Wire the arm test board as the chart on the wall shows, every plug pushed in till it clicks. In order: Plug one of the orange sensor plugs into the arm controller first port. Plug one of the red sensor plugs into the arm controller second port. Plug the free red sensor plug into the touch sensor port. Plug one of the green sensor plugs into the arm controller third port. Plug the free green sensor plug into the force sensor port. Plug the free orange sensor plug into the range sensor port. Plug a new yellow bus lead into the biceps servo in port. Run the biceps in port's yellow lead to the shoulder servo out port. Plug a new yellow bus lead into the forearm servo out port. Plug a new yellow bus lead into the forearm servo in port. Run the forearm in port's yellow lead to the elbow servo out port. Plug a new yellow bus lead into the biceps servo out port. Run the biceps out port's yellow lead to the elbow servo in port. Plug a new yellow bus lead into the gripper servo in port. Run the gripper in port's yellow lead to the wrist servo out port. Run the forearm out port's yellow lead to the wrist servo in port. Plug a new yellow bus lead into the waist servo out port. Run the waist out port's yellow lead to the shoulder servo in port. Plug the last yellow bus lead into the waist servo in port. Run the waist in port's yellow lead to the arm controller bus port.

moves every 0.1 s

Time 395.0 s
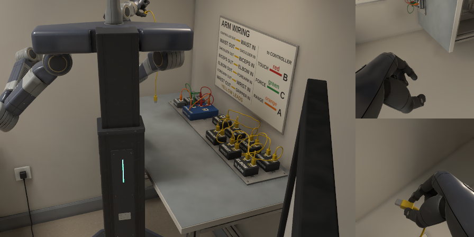C526 R463576702550554568495424564004t519532624i519557627m507545562r490543556l478542551e456643662 L364647677481553583403500477020t515477624i515429626m506456574r490459566l479461560e342656566

R502473500500506498500e478479496
R502480500500504498500e488484500
R501490499t499517495i501478491
R501497499
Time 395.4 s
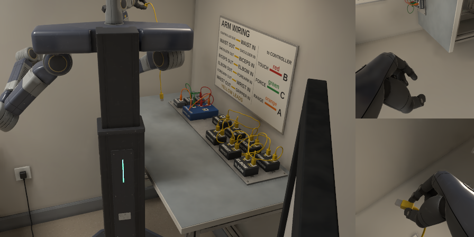C526 R463570702554553565497424565005t518531625i519556627m507545562r490543556l478542551e449635662 L364647678481553583403500477020t515477624i515429626m506456574r490459566l479461560e342656566

R502499499501500500500
hold
Rt502519494
hold
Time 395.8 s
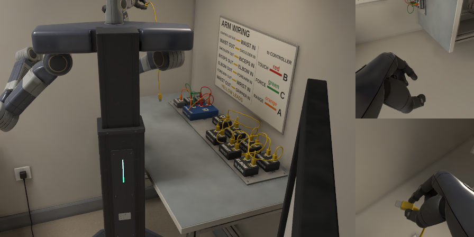C526 R463569702554553565497423564005t517530625i519555627m507545562r490543556l478542551e449636662 L364647678481553583403500477020t515477624i515429626m506456574r490459566l479461560e342656566

hold
B499500498
B493501488
B485503472
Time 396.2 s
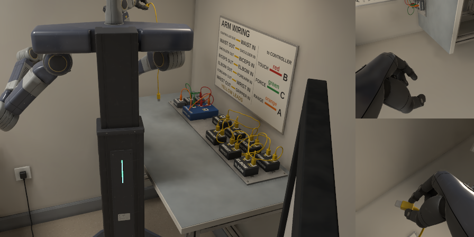C526 R466570701556553564498424565005t517530625i519555627m507545562r490543556l478542551e451636661 L367647678483553583402500480020t515477624i515429626m506456574r490459566l479461560e341656567

B476504456
B469505445
B465507438
B465507436
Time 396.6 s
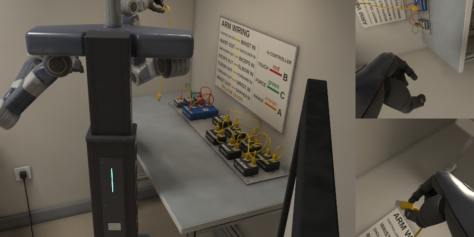C526 R487569680566553554510423563005t517530625i519555627m507545562r490543556l478542551e464636647 L386646676498553585400500497020t515477624i515429626m506456574r490459566l479461560e341656571

B468506439
B473505448
B479504462
B488502478
